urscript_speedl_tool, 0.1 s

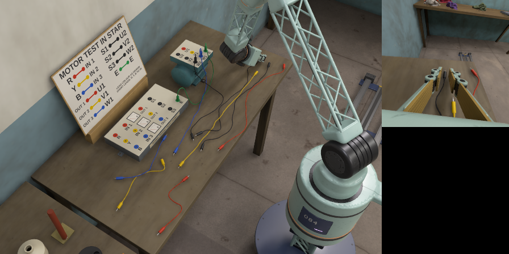R 330 1439 1580, 48 64 60, 78 0 -62, 24. Base. Camera 2281, 0 78 62, 100 1 0

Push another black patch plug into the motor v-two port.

speedl(in_tool([-0.030, 0.008, 0.029, 0.00, 0.00, 0.00]), a=5)
rq_move(220)
set_base([0.000, 0.000, 0.00])
